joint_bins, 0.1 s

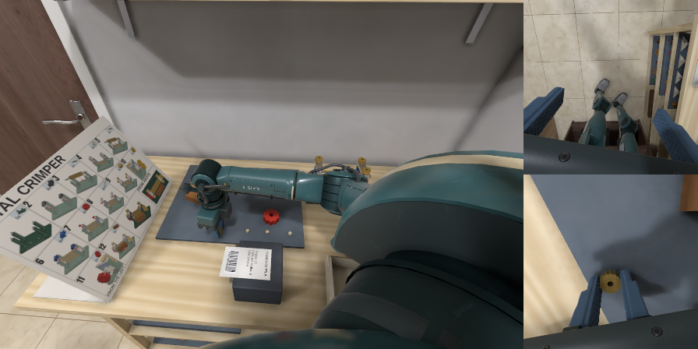R joints 43 38 -56 85 -125 88 2, 481 -237 24, 0 1 -100, 57 -82 -1, 24. L joints 101 77 -87 121 -81 100 -105, 360 329 298, 0 0 -100, 49 -87 0, 110. Torso joints 507. Base. Head -42 41. Camera 92 -56 594, 56 -51 -66, -67 -74 0

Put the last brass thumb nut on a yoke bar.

130 134 129 134 133 132 121 0 128 128 128 128 128 128 128 255 128 128 128 128 128 128
